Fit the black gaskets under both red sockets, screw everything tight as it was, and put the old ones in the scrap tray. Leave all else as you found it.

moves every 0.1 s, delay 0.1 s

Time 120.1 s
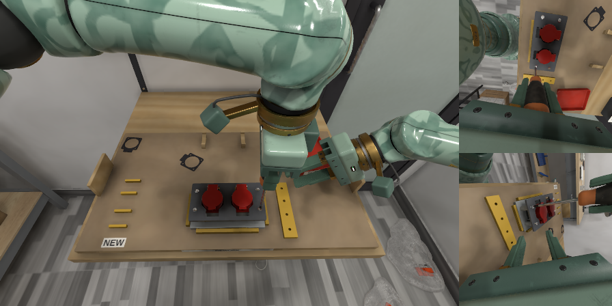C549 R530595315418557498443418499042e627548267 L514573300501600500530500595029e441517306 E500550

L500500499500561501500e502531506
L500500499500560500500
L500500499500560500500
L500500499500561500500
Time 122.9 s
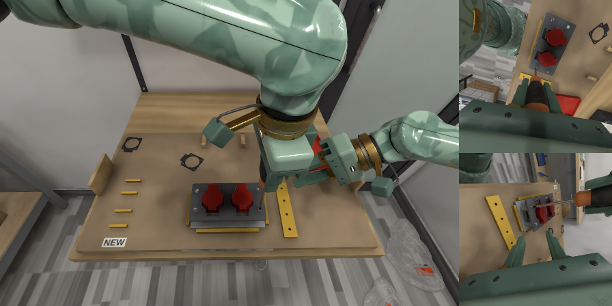C549 R530595315418557498443418499042e627548267 L514575300501600500476500597029e443504302 E500550

L500503499500438500500
L500503500500437499500
L500503500500437499500
L500503500500437499500e510485487
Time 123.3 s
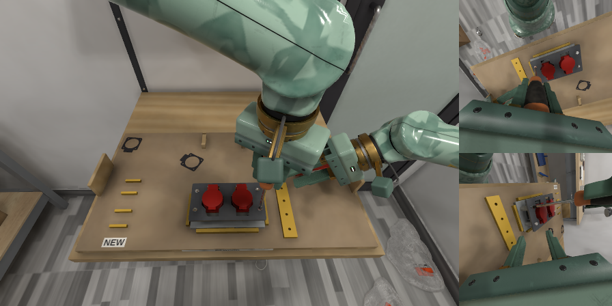C549 R530595315418557498443418499042e627548267 L514576300500600501409500542029e447493295 E500550

L500503499500437499500e505495495
L499503500500441499500e503497497
L499503500500463499500
L500503499500485500500
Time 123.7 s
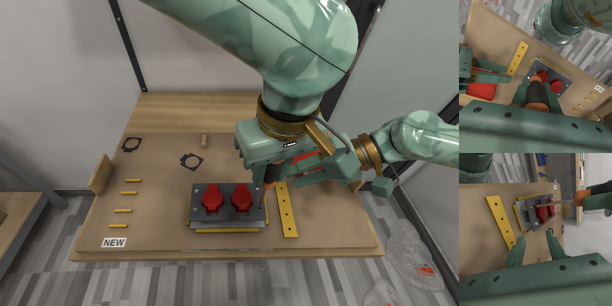C549 R530595315418557498443418499042e627548267 L514576300500600501408500461029e450488291 E500550

L500503499
hold
L500502500499498499500
L500498500500488499500e497502502
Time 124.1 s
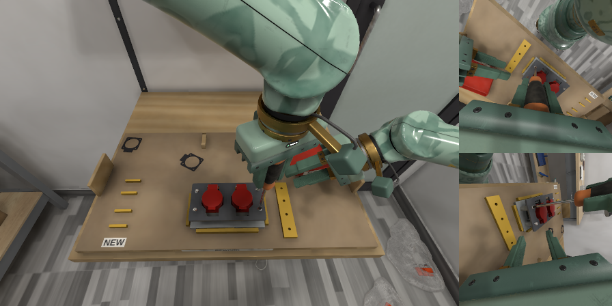C549 R530595315418557498443418499042e627548267 L514576300499600501410500456029e451487290 E500550

L500493499500483500500
L498488500500507500500
L497487500500538500500
L494490502500554500500
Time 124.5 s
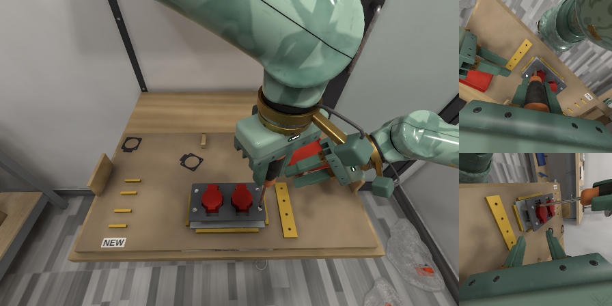C549 R530595315418557498443418499042e627548267 L513572300500600501409500458029e449487290 E500550

L491494503500557501500
L489497503500558501500
L488497503500558501500
L485497505500558501500
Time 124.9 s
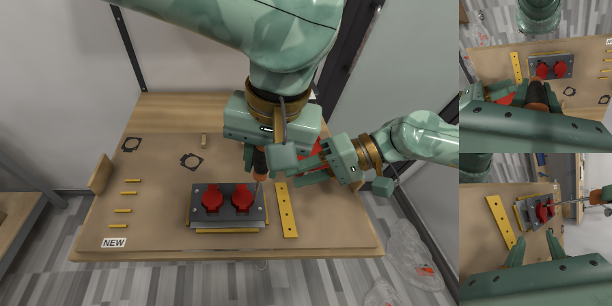C549 R530595315418557498443418499042e627548267 L509570302500600501413500549029e438499299 E500550

L483498505499558501500
L482499505499558501500e478533513
L481499505500558500500
L480499506500557500500e481525506
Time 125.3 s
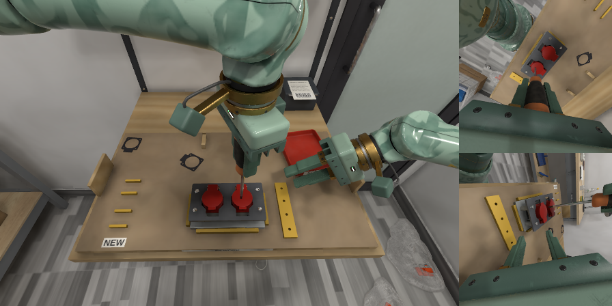C550 R530595315418557498443418499042e627548267 L503569304501600500470500595029e431509303 E500550

L480499506500557501500
L480499506500558501500
L480499506500558501500
L480500506500558501500
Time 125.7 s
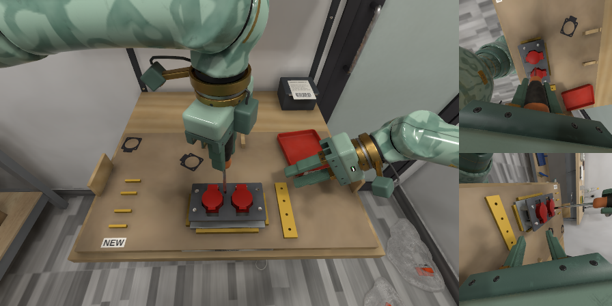C550 R530595315418557498443418499042e627548267 L494568307501600499551500586029e422520305 E500550

L481500505500558501500e487529501
L482501505500557500500
L483501505500557500500
L484502504500558501500e490513498
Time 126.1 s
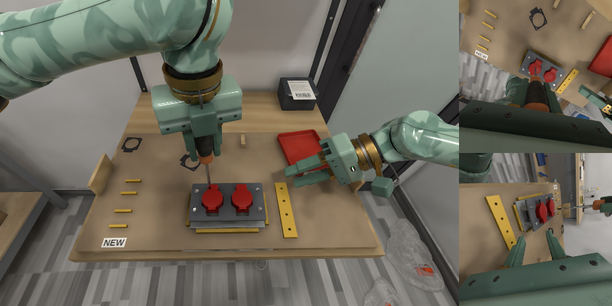C549 R530595315418557498443418499042e627548267 L486569309501600499598499519029e416532306 E500550

L486502504500558501500e489503497
L488502504500558501500e491501497
L490503503500558500500e492503497
L493507501499558500500e495506498
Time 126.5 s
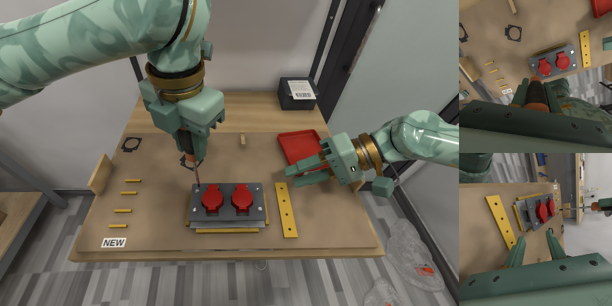C549 R530595315418557498443418499042e627548267 L480570311499600500579500439029e412535304 E500550

L496510501500554500500e496508498
L498507500500534500500
L499502499500513500500
hold
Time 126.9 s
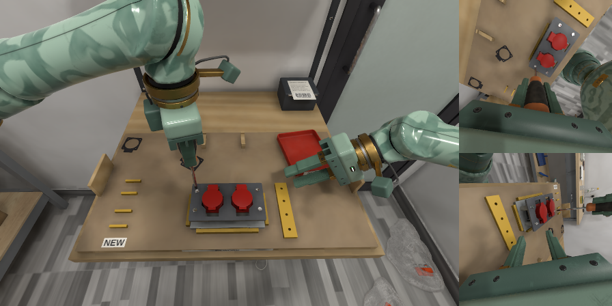C549 R530595315418557498443418499042e627548267 L479573312499600500529500404029e410539304 E500550

hold
L500503500
L500506500
L500508500
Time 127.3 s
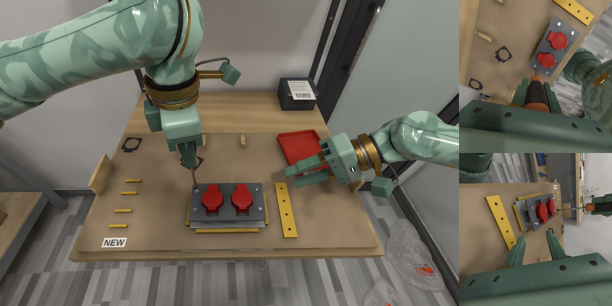C549 R530595315418557498443418499042e627548267 L479574312499600500528500404029e410539304 E500550

L500508500500497500500
L500505500500477500500
L500504499500455500500
L500504499500443500500
